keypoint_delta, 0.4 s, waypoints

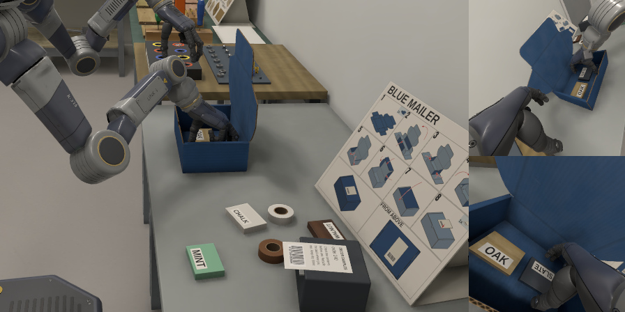R -19 619 1254, 0 100 0, 98 0 18, 82, tips 15 -2 124, 24 95 125, 7 95 125, -10 41 65, -22 39 58. L -125 457 1505, 7 100 -4, -91 8 41, 82, tips 15 2 124, 23 -95 126, 6 -95 125, -10 -40 66, -21 -39 59. Base. Camera 649, 3 45 89, 100 -7 0

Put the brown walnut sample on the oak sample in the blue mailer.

R501398485505500502496499500t500501500i500500500m500500500r500499501l501500501 L500500500496500502504499498t500500500i500500500m500500500r500500499l500500499 B500500500
